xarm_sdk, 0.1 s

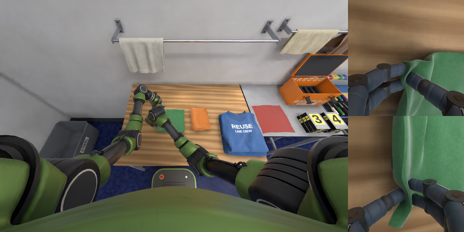R 487 121 875, 17 -21 -96, -1 -98 21, 3, tips 0 -9 141, 12 11 145, -12 12 145. L 628 120 875, 0 -14 -99, 0 -99 14, 0, tips 0 8 141, 12 -8 143, -12 -8 143. Base. Head 0 60. Camera 101 1 1681, 50 0 -87, 0 -100 0
right.set_servo_cartesian([486.7, 121.3, 874.9, 167.7, -9.6, 1.7])
right.set_gripper_position(23)
right.move_thumb(0.0, -9.4, 141.5)
right.move_index(11.5, 10.8, 145.0)
right.move_middle(-11.5, 11.5, 144.5)
left.set_servo_cartesian([628.2, 120.3, 875.2, 171.7, -0.1, -0.2])
left.set_gripper_position(0)
left.move_thumb(0.0, 7.6, 140.8)
left.move_index(11.5, -8.1, 143.1)
left.move_middle(-11.5, -8.0, 143.0)
base.move(0.0, 0.0, 0.0)
head.move(-0.1, 60.1)

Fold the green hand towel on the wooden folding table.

right.set_servo_cartesian([486.6, 110.3, 887.2, 169.2, -9.6, 1.5])
right.set_gripper_position(0)
right.move_thumb(0.0, 15.4, 126.5)
right.move_index(11.5, -11.4, 133.8)
right.move_middle(-11.5, -10.3, 133.6)
left.set_servo_cartesian([628.2, 108.6, 887.5, 173.2, 0.0, -0.2])
left.move_thumb(0.0, -14.2, 127.5)
left.move_index(11.5, 9.2, 134.8)
left.move_middle(-11.5, 9.6, 134.6)
base.move(0.1, 0.0, 0.0)
